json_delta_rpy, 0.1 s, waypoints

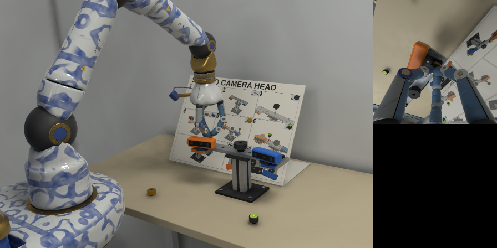R 513 -95 161, 1 -1 -100, 100 7 1, 4, tips 0 -12 145, 4 2 141, -8 10 145. Base. Camera -533 -855 603, 74 60 -30, 61 -79 -7

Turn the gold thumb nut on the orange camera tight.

{"arm": {"position": {"x": 1.2, "y": 2.5, "z": -5.1}, "rotation": {"roll": 0.5, "pitch": 0.0, "yaw": -29.5}, "grip": 0.00, "thumb": {"thumb_x": 0.0, "thumb_y": 5.9, "thumb_z": -2.4}, "index": {"index_x": -0.9, "index_y": -0.6, "index_z": -0.6}, "middle": {"middle_x": 7.2, "middle_y": -9.1, "middle_z": -5.1}}, "base": {"forward": 0.4, "left": 0.4, "turn_left": 0.1}}
